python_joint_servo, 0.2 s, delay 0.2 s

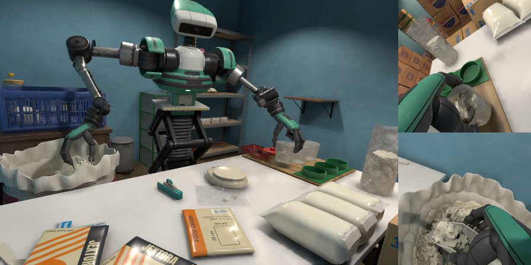R joints 80 109 -118 122 11 -50 145, 325 -536 778, 39 7 -92, 18 -98 0, 51, tips 18 12 125, 21 79 126, 4 77 125, -13 76 121, -27 74 109. L joints 53 39 -55 97 24 -82 67, 582 190 838, 0 0 -100, -93 -36 0, 70, tips 15 -6 124, 23 -90 126, 6 -92 125, -10 -43 56, -22 -41 51. Torso joints 245. Base. Camera 1207 -572 1083, -85 49 -22, 48 87 7
right.servo_j([1.388, 1.896, -2.054, 2.124, 0.196, -0.876, 2.538])
right.gripper.move(0.051)
right.move_thumb(0.018, 0.012, 0.125)
right.move_index(0.021, 0.079, 0.126)
right.move_middle(0.004, 0.077, 0.125)
right.move_ring(-0.013, 0.076, 0.121)
right.move_little(-0.027, 0.074, 0.109)
left.servo_j([0.931, 0.674, -0.959, 1.695, 0.417, -1.439, 1.169])
left.gripper.move(0.070)
left.move_thumb(0.015, -0.006, 0.124)
left.move_index(0.023, -0.090, 0.126)
left.move_middle(0.006, -0.092, 0.125)
left.move_ring(-0.010, -0.043, 0.056)
left.move_little(-0.022, -0.041, 0.051)
torso.move(0.245)
base.move(0.000, 0.000, 0.000)

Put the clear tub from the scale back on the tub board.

right.gripper.move(0.036)
right.move_thumb(0.021, 0.068, 0.103)
right.move_index(0.020, 0.046, 0.116)
right.move_middle(0.004, 0.059, 0.120)
right.move_ring(-0.012, 0.070, 0.120)
right.move_little(-0.027, 0.072, 0.109)
left.servo_j([0.912, 0.669, -0.966, 1.678, 0.399, -1.412, 1.176])
left.gripper.move(0.055)
left.move_thumb(0.015, -0.014, 0.125)
left.move_index(0.023, -0.086, 0.126)
left.move_middle(0.006, -0.088, 0.125)
left.move_little(-0.021, -0.041, 0.052)
